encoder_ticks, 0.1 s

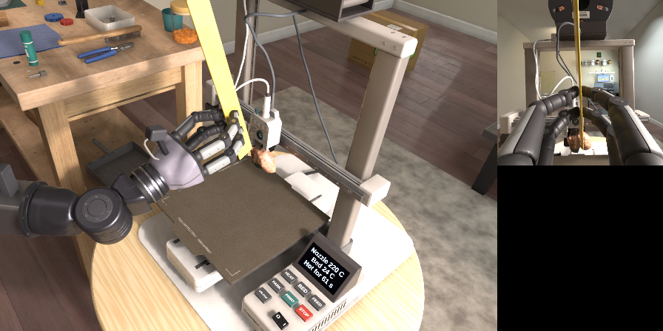R joints -45 124 117 115 -47 -17, 558 746 225, 0 95 31, 100 0 0, 0, tips 19 -6 145, 18 5 145, -18 6 145, -18 -6 145. Torso joints 648. Camera 1001 379 603, -57 53 -63, 64 76 6
1533,124,117,3355,1508,1851,0,19,-6,145,18,5,145,-18,6,145,-18,-6,145,648

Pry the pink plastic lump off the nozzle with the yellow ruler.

1533,124,117,3355,1508,1851,0,18,26,122,18,-40,105,-18,-40,102,-18,39,107,648
